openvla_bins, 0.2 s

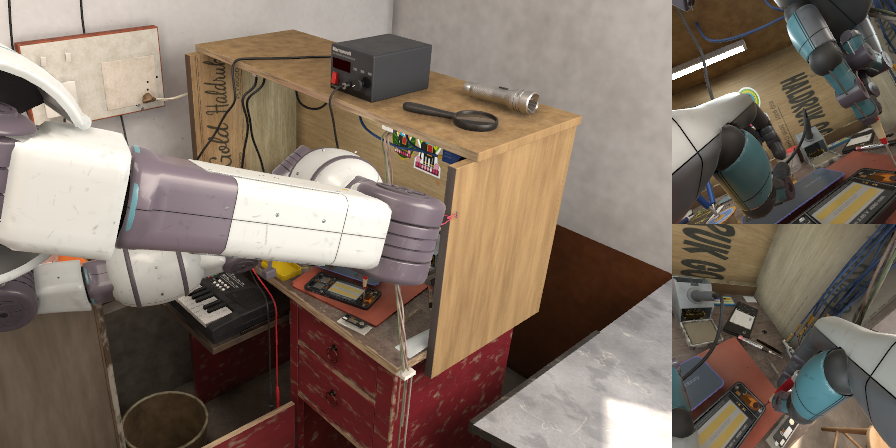R 61 94 1371, 4 86 51, 98 7 -20, 0, tips 22 44 153, 25 70 155, 9 56 79. L 22 64 1496, 69 46 56, -56 83 0, 0, tips 24 -45 133, 27 -72 135, 9 -54 93. Base. Camera 1592, 3 -88 -47

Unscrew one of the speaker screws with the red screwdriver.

128 128 128 127 129 128 0 128 128 128 128 128 128 128 128 128 128 128 128 128 128 128 0 128 128 128 128 128 128 128 128 128 128 128 128
